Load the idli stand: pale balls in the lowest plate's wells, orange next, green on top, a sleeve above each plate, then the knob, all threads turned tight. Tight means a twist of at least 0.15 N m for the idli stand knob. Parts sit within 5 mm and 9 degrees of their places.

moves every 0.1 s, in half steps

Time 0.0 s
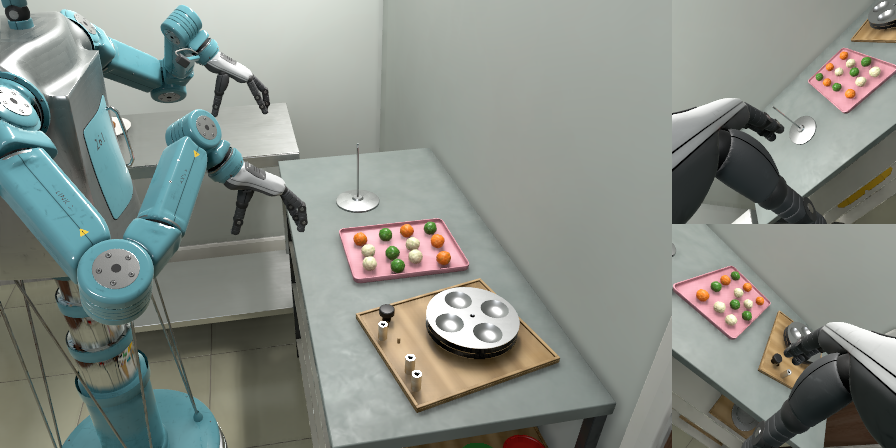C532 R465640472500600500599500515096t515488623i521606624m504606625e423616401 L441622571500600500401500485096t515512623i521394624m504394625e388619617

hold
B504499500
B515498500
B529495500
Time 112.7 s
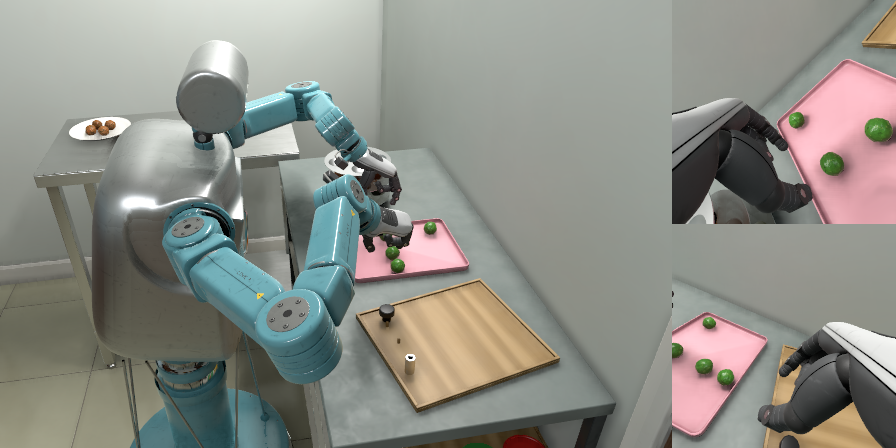C532 R521660478493590543599500515025t515519624i515575626m506543574e481628383 L524675546500600499401500485031t515485624i515422625m507456575e479634613

R508538390513500503500 L506536467
R507538388513500503500 L501518486
R507538388513500503500 L500506497502500499500
R508540390511500501500
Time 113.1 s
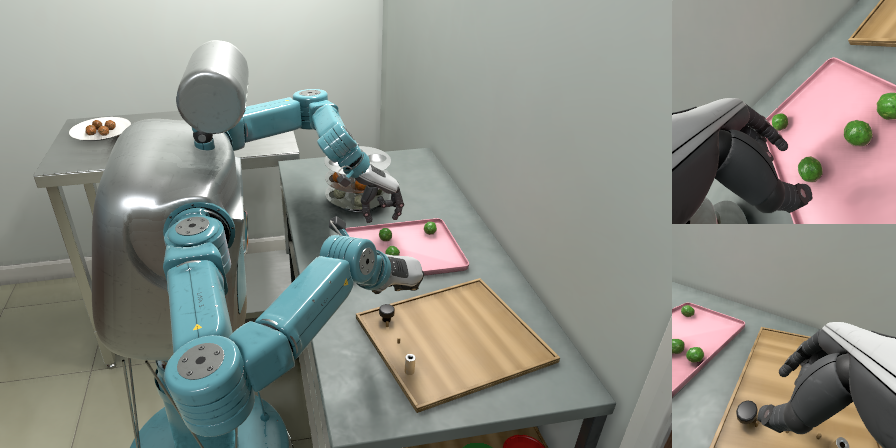C532 R522666458492586551599500515025t515519624i515575626m506543574e454634371 L525680542500600500401500485031t515485624i515422625m507456575e482637609

R507540391511500501500 L500500500500500500500
R508538393511500501500e431506494 L500500500
R508536398511500501500e446510497
R504528422508500501500
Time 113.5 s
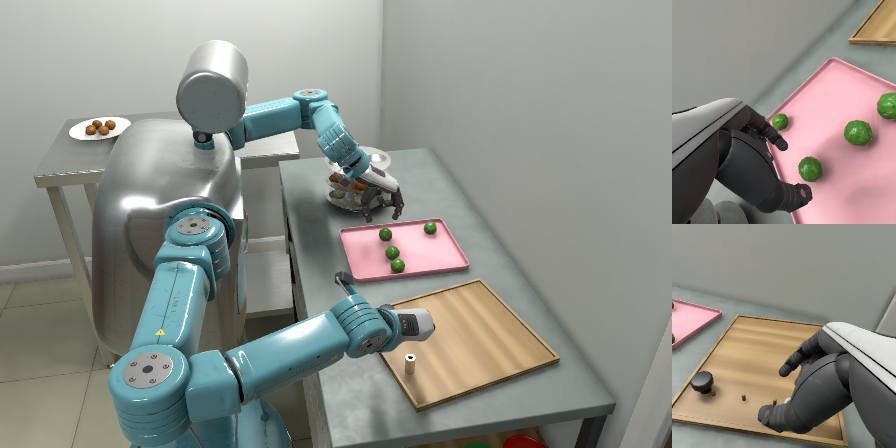C532 R524675433491580559599500515025t515519624i515575626m506543574e439636370 L525680542500600500401500485031t515485624i515422625m507456575e482637609

R502520449
R501510476
R501502494500500500500
R500500500
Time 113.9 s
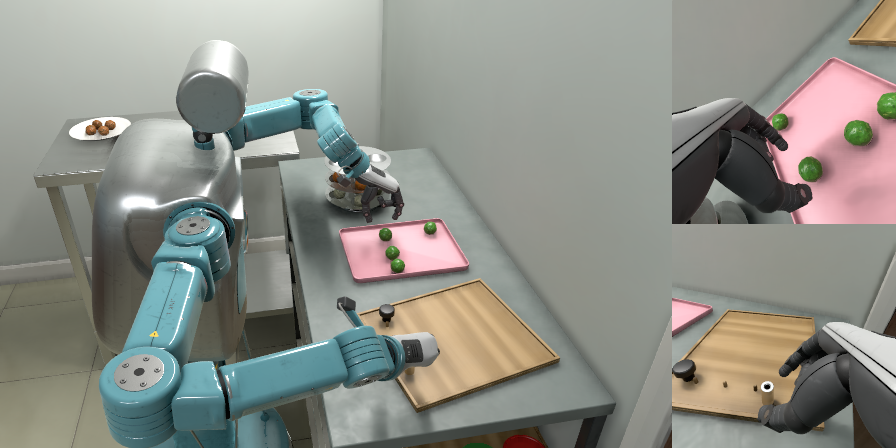C532 R524678426491579561599500515025t515519624i515575626m506543574e437636370 L525680542500600500401500485031t515485624i515422625m507456575e482637609

hold
hold
L510510500t500495500i500505500
L518524500
L516536500t500495500
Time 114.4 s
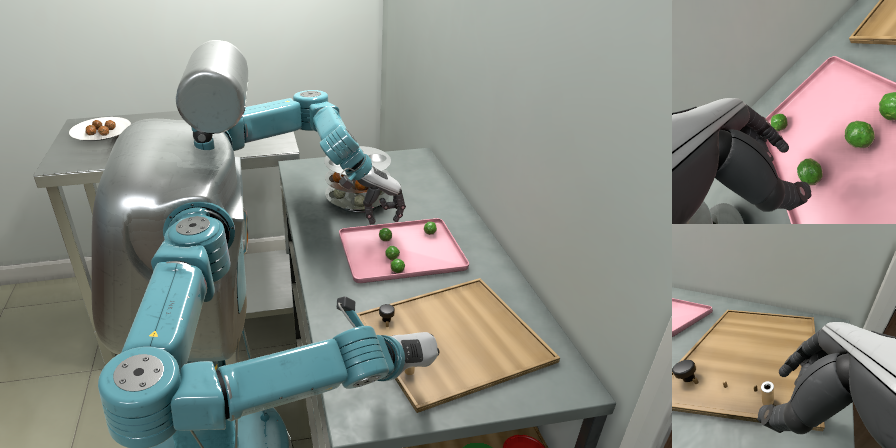C532 R524678426491579561599500515025t515519624i515575626m506543574e437636370 L526682542500600500401500485025t516481624i515425625m507456575e482638609

L508542501t500496500i500504500
L503542500i500504500
L501536502t500497500i500504500
L500522500t500497500i500504500
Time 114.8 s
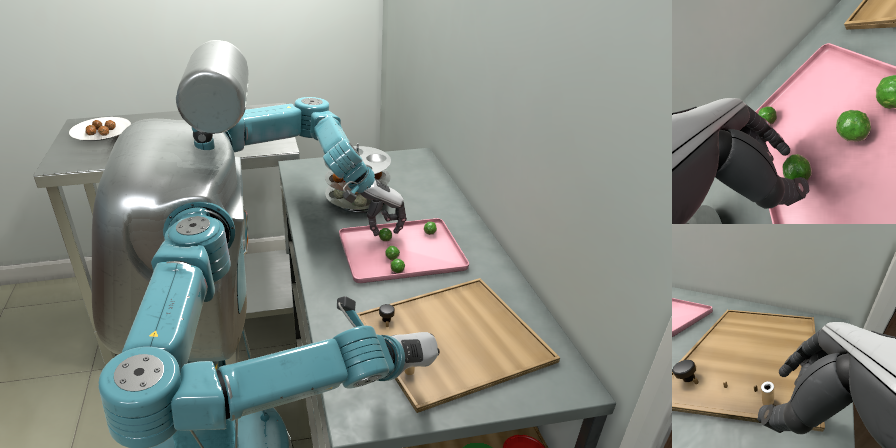C532 R524678426491579561599500515025t515519624i515575626m506543574e437636370 L527690542500600500401500485020t516478624i515429625m507456575e482643609

Li500504500
Lt499501500i500499500
Lt500497499i501503499m500500499
Lt500495499i501506499m500500497
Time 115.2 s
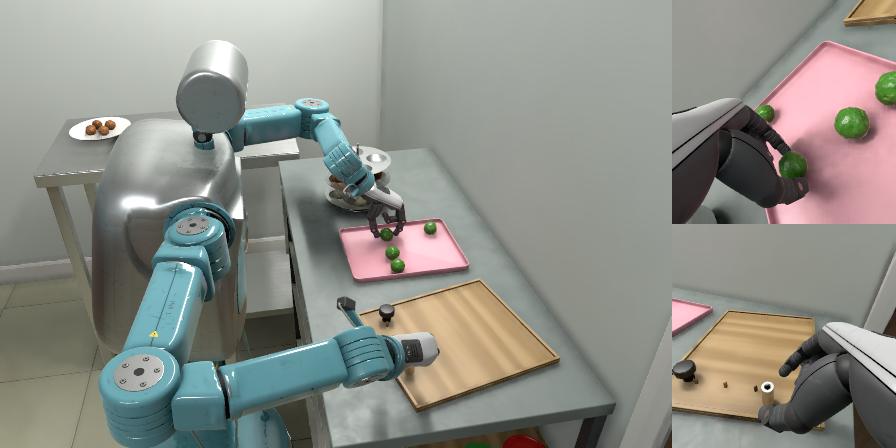C532 R524678426491579561599500515025t515519624i515575626m506543574e437636370 L528691542500600500401500485018t515477624i515431625m507456574e482644609

hold
Lm500500497
L500498500t500494499m500500497
L500484500t501494499i500505499m500500497
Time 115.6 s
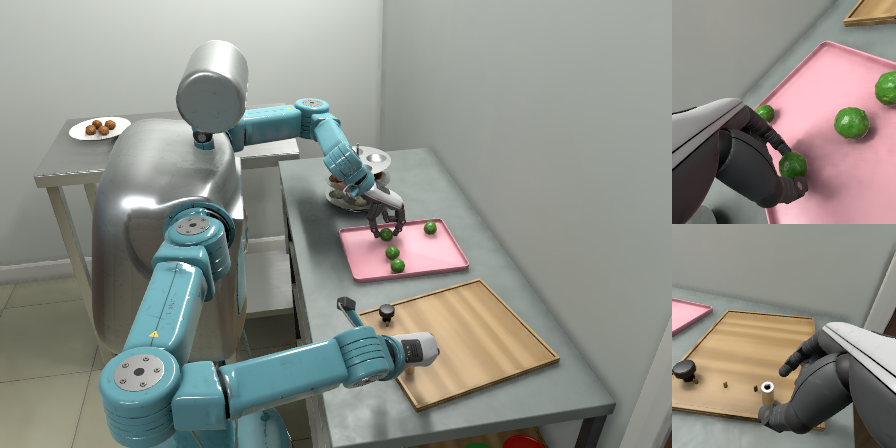C532 R524678426491579561599500515025t515519624i515575626m506543574e437636370 L528691542500600500401500485017t515476624i516432625m507456570e482644609

L500464503m500500497
L503436516e494460512
L505416532m500500497e486448521
L509412555e471452537
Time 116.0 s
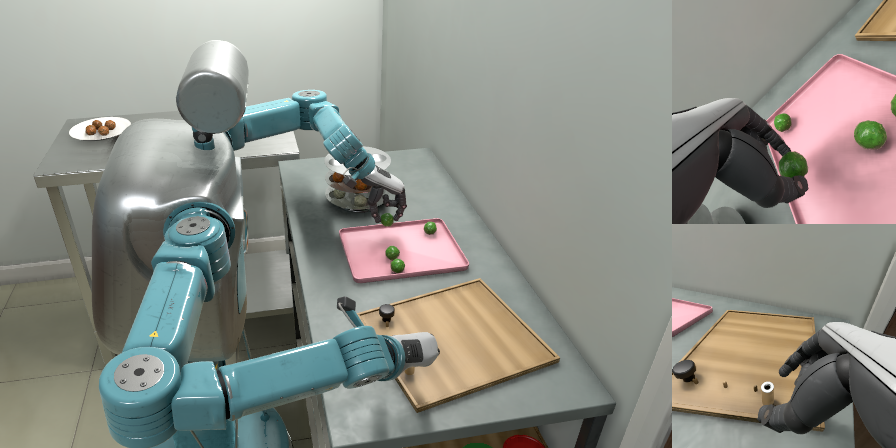C532 R525678426491579561599500515025t515519624i515575626m506543574e437636370 L528682544500600500401500485017t516476624i515432625m507456567e480637611

L511422576e457462548
L514428590i501506499m500499498
L515432591
L513432592
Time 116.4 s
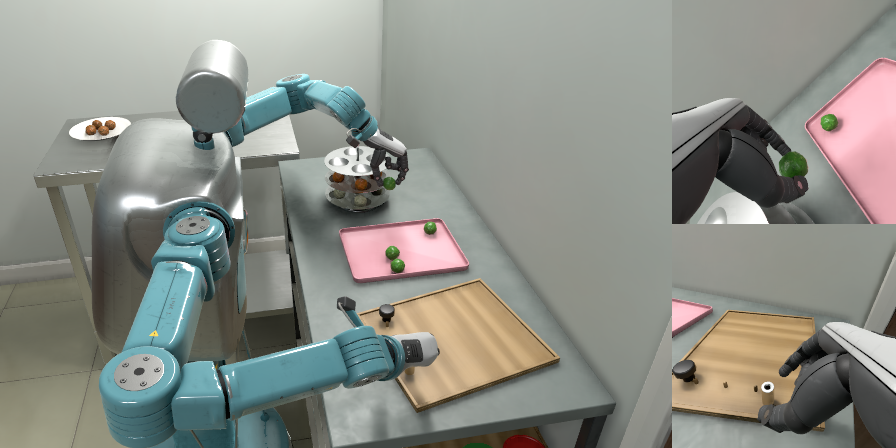C532 R524678426491579561599500515025t515519624i515575626m506543574e437636370 L530665560500600500401500485017t516476624i515432625m507456565e470630621

L511434592
L500438595
L487448598
L465464596e423490542
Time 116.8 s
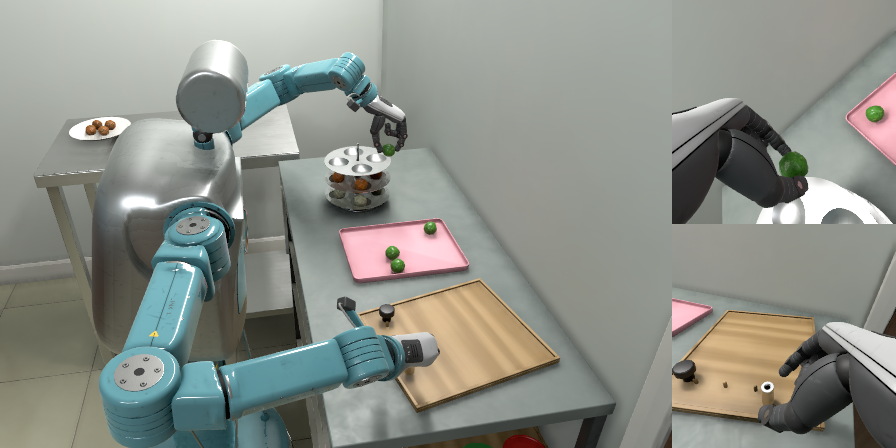C532 R525678426491579561599500515025t515519624i515575626m506543574e437636370 L531651582500600500401500485017t516476624i515432625m507455564e459627629

L441482589e413502542
L424504578e398510542
L419524566e394518535
L434544549
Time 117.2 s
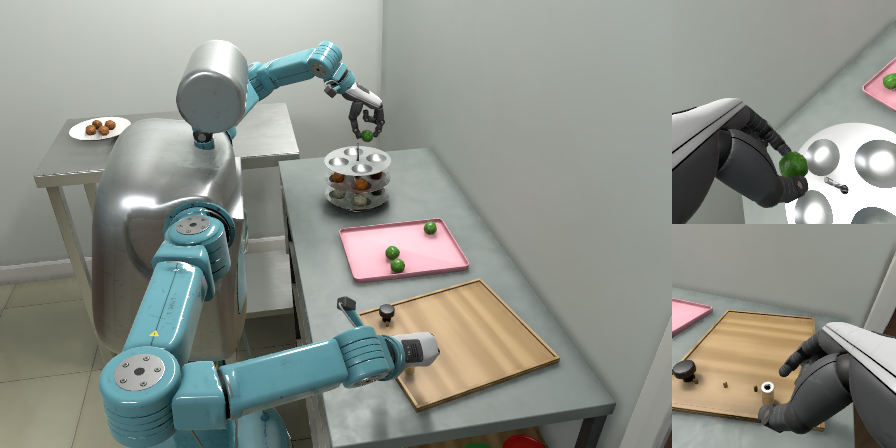C532 R525678426491579561599500515025t515519624i515575626m506543574e437636370 L516651599501600500401501485017t516476624i515432625m507455564e438629638

L456560531
L479556515
L494540505
L500520500
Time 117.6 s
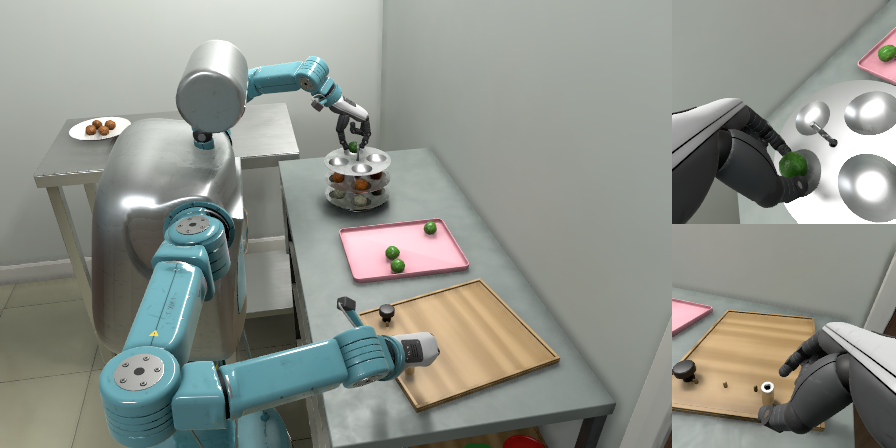C532 R525678426491579561599500515025t515519624i515575626m506543574e437636370 L510660603500600500401500485017t516476624i515432625m507455564e428632640

hold
hold
Lt500496499i500504499
L500498500t500499500i500501500
L500494500t500501500i500499500
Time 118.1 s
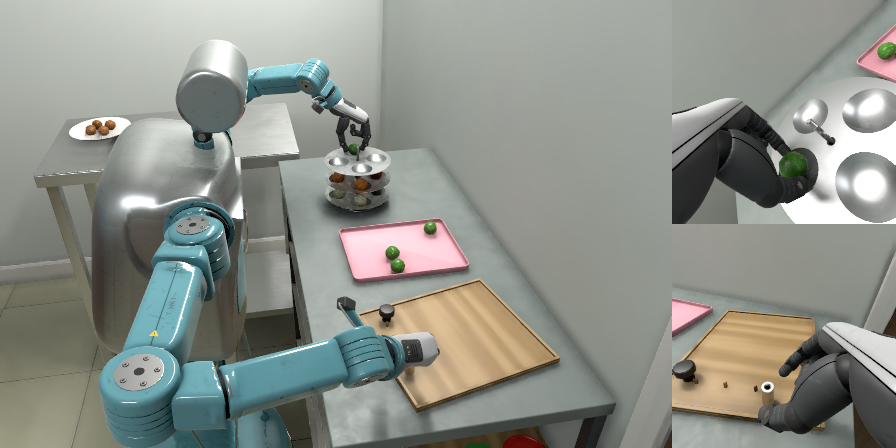C532 R524678426491579561599500515025t515519624i515575626m506543574e437636370 L510662603500600500401500485018t516476624i515432625m507455564e428632640

L500490500t500501500i500499500
L500478500t500502500i500498500
L500462497t500502500i500498500
L503440482t500508500i500492500m500501504
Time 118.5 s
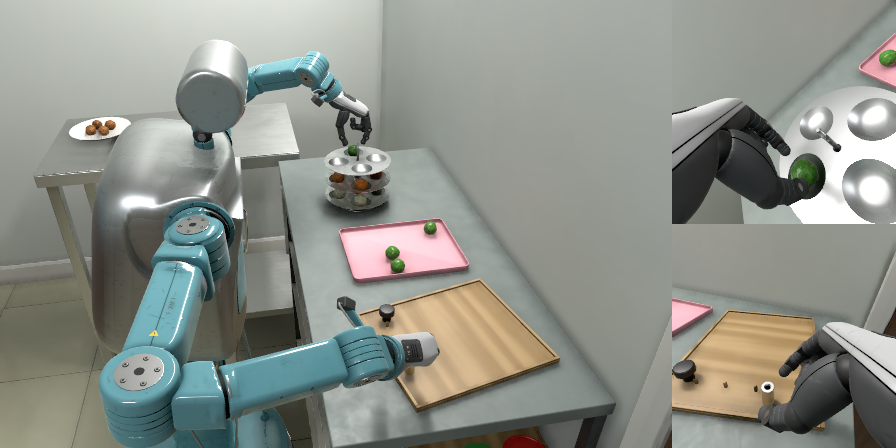C532 R524678426491579561599500515025t515519624i515575626m506543574e437636370 L510656603500600500401500485022t515479624i515429625m507455564e429631640

L508430462500502500500t500507500i500492500m500500506
L521450434500506500500m500500506
L536482414500508500500m500500506e585476475
L552518411501508502500i500499500
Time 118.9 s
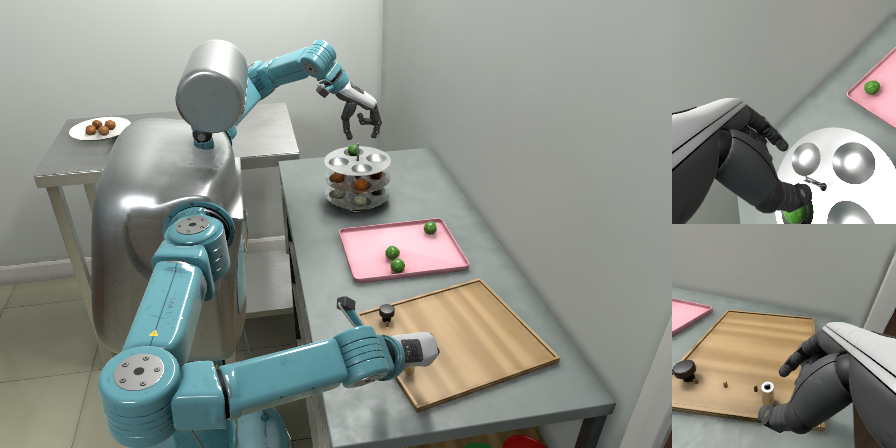C532 R524678426491579561599500515025t515519624i515575626m506543574e437636370 L516648588500600500401500489031t515485624i515422625m507456572e443627637

L562540418500508500500
L566556426500506500500
L567558430499506498500
L567560430499508498500m499500501
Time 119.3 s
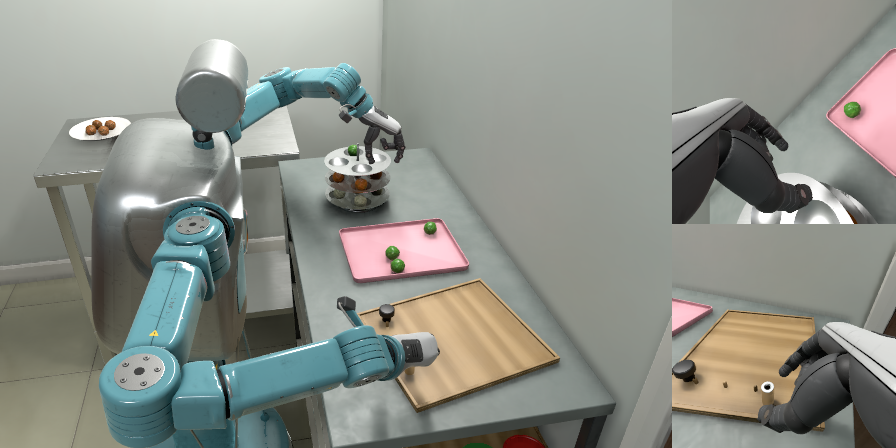C532 R524678426491579561599500515025t515519624i515575626m506543574e437636370 L530659573499600500400499494031t515485624i515422625m507456574e460629629

L567562430499508498500
L567562430500506500500e566520448
L568562432500506500500
L567558433500508497500
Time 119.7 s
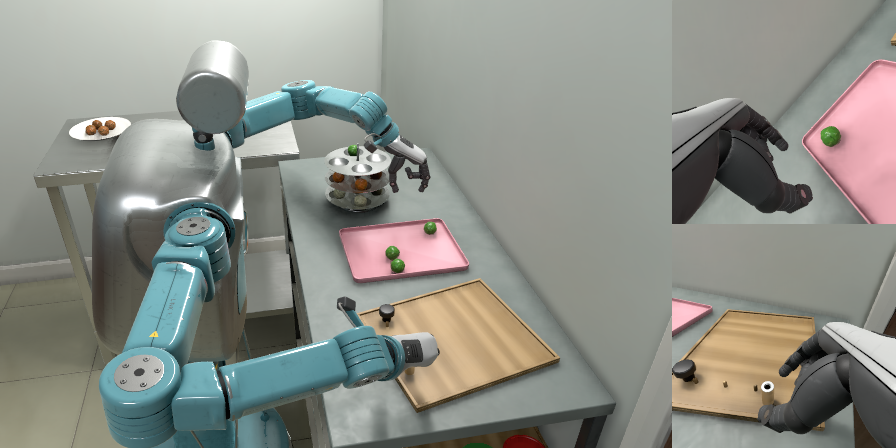C532 R524678426491579561599500515025t515519624i515575626m506543574e437636370 L542670560499600500400499498031t515485624i515422625m506456574e475634618

L562554437500508497500
L549542452
L532530469499502498500
L517514486
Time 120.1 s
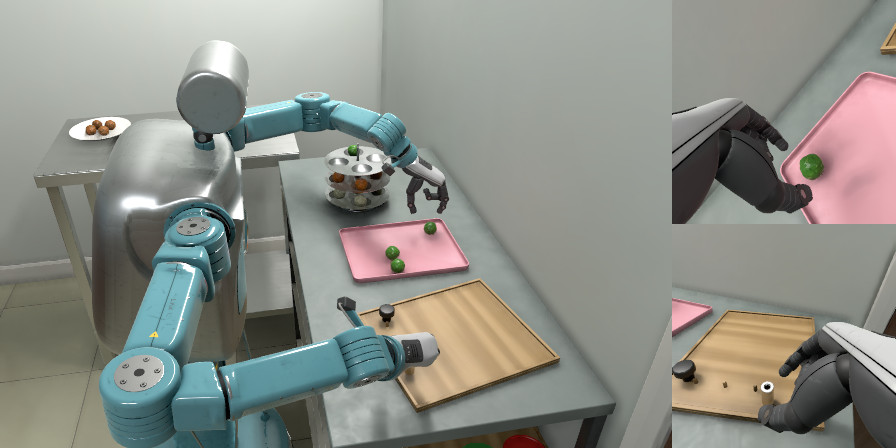C532 R525678426491579561599500515025t515519624i515575626m506543574e437636370 L552679549499600500400499502031t515485624i515421625m506456574e483638608

hold
hold
hold
L507510499t500495501i500505500
L516524497
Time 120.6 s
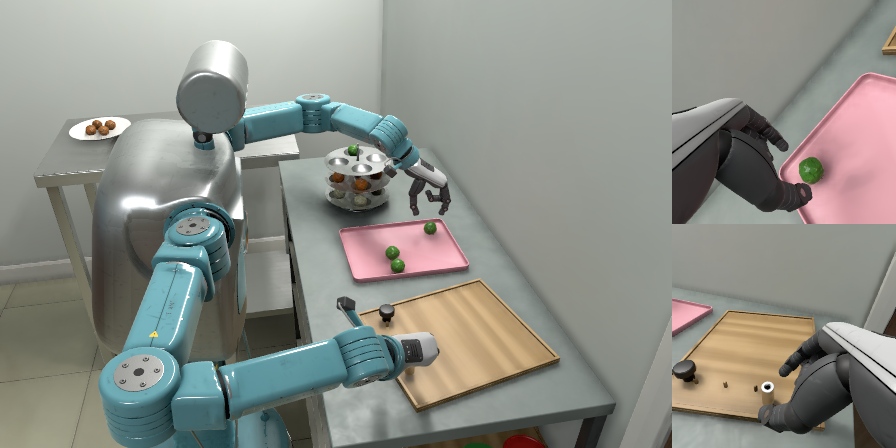C532 R524678426491579561599500515025t515519624i515575626m506543574e437636370 L554681549500600500400500502028t515483624i515424625m506456574e484639607

L515536496i500505500
L509540498t500495500i500505500
L503540500t500495500i500505500e499514498
L501536502t500495500i500505500
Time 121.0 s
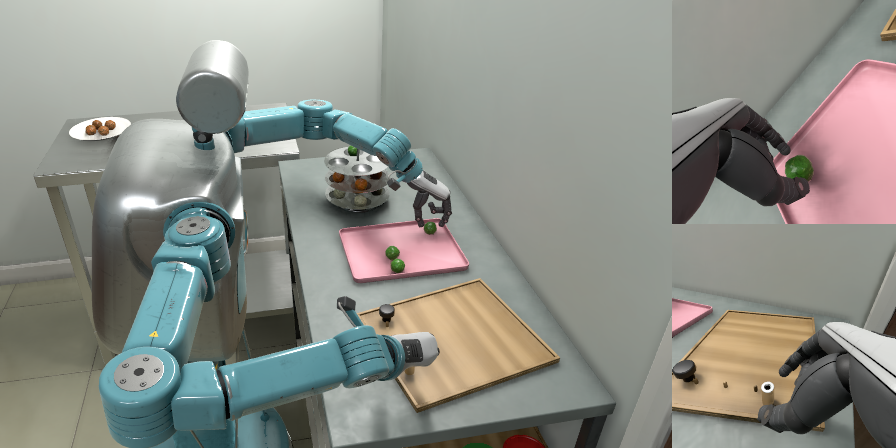C532 R524678426491579561599500515025t515519624i515575626m506543574e437636370 L556689548500600500400500502020t516478625i515429626m506456574e484643605

R500500500 L501520502t500495500i500505500
Lt500495500i500505500
Lt500497499i500503499
Lt500493498i500506498m500500498
Lm501500497
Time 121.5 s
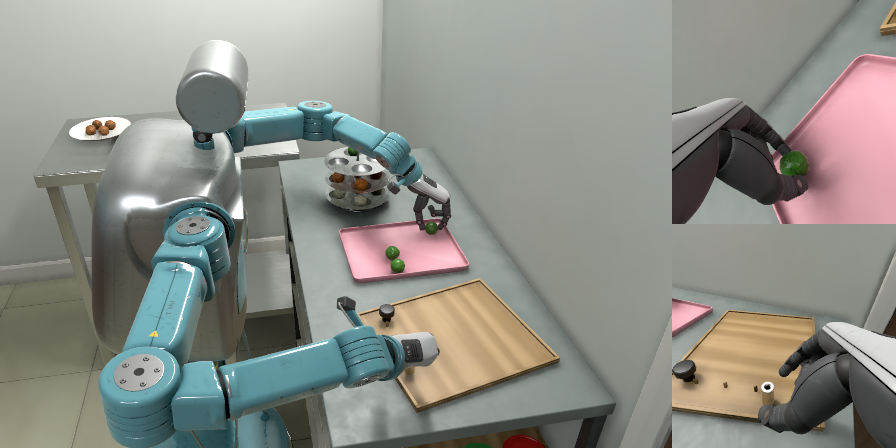C532 R524678426491579561599500515025t515519624i515575626m506543574e437636370 L556691548500600500400500502016t515475624i515432625m506456573e484644605

Lt500493499i501507499
Lm500500497
L500498500m500500497
L500486500
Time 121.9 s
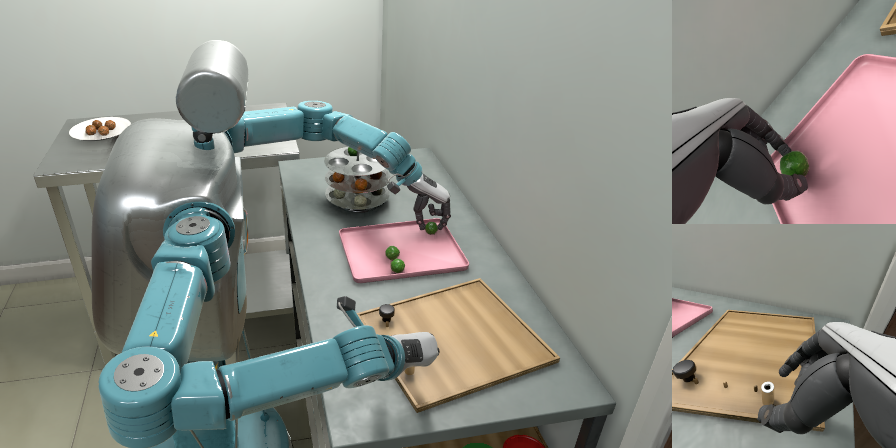C532 R524678426491579561599500515025t515519624i515575626m506543574e437636370 L556691548500600500400500502015t515474625i516432626m506456570e484644605

L498468501500502500500t500493498m500500497
L489440506500506500500
L477418516500512500500m500500497
L460414530500520500500
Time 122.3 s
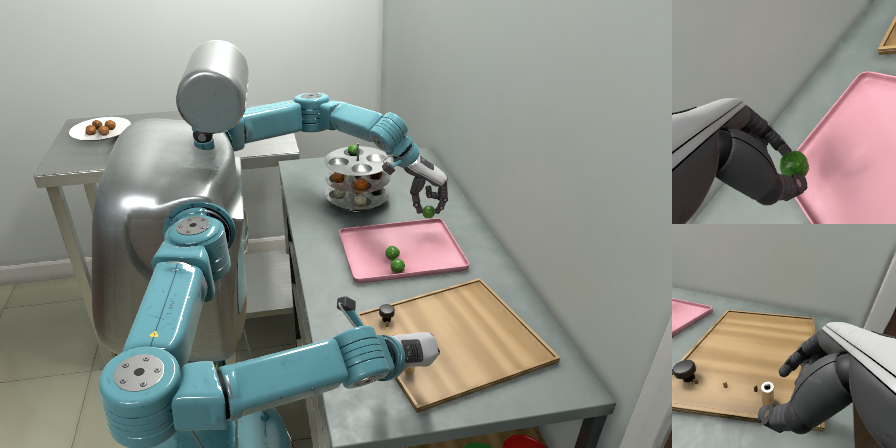C532 R524678426491579561599500515025t515519624i515575626m506543574e437636370 L553677550500600500400500508015t515474624i516432626m507456566e483639608

L443422541500528500500e454462558
L433428547500534500500
L428432551500536500500
L425438553501536502500
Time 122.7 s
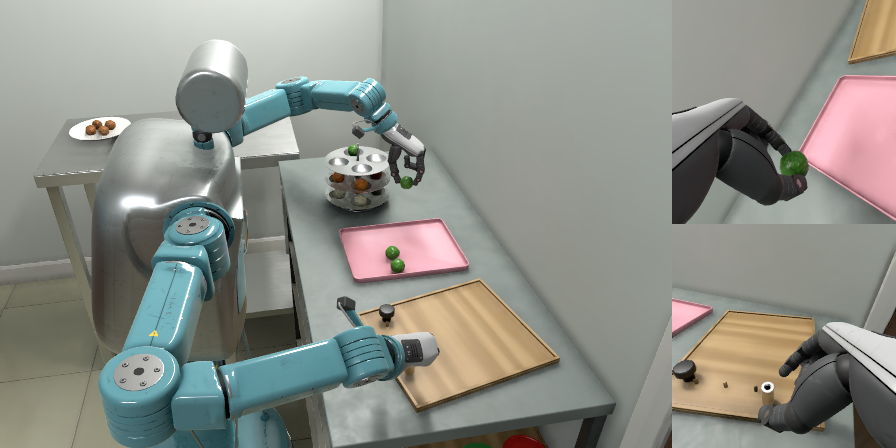C532 R524678426491579561599500515025t515519624i515575626m506543574e437636370 L539663561501600500405501531015t515474624i516432626m507456565e471632621

L423444555500536503500
L419452556500538503500
L416460558498538501500
L414472562500538500500
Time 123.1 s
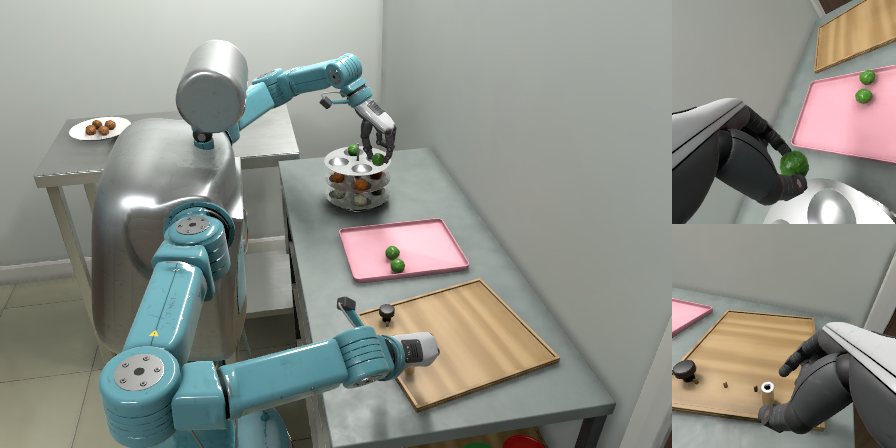C532 R524678426491579561599500515025t515519624i515575626m506543574e437636370 L522653572501600500417501555015t515474624i516432626m507456565e455631632

L412482564501538502500
L411494565500536503500
L414506562500534503500
L433530547500526503500
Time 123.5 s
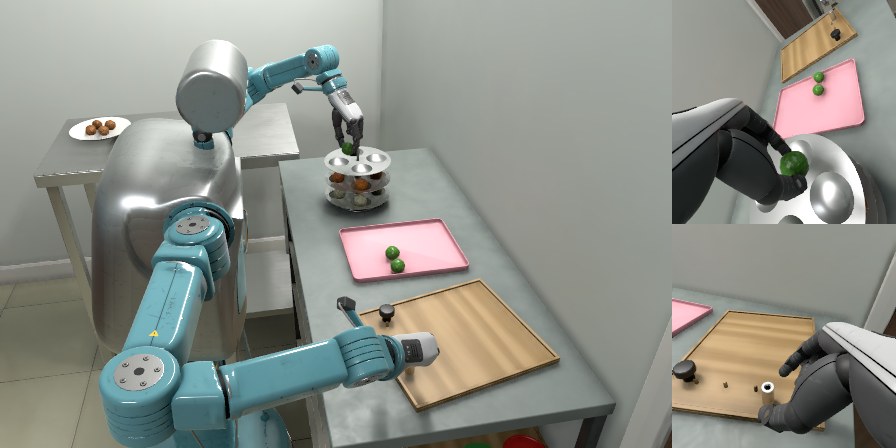C532 R524678427491579561599500515025t515519624i515575626m506543574e437636370 L504653585501600500433500574015t515474624i516432626m507456565e435632639

L456550531500518503500
L479552515
L494538505
L500520500
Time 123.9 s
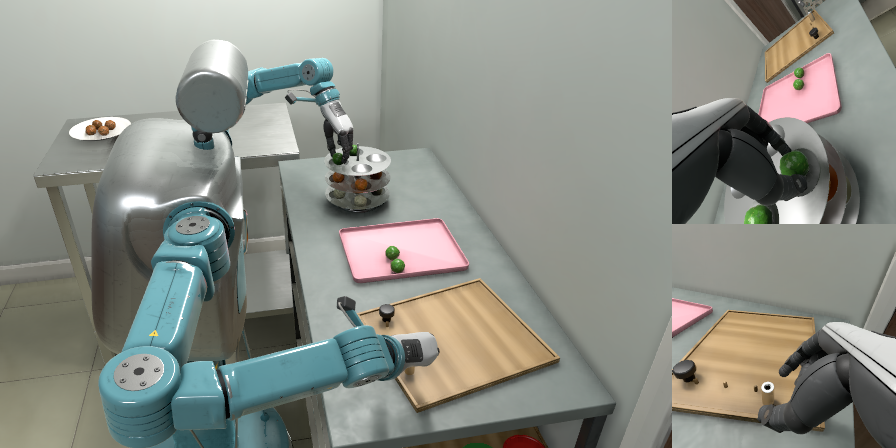C532 R524678426491579561599500515025t515519624i515575626m506543574e437636370 L500662588500600500437500578015t515474624i516432626m507456565e426634640

hold
Lt501494499m500499499
hold
hold
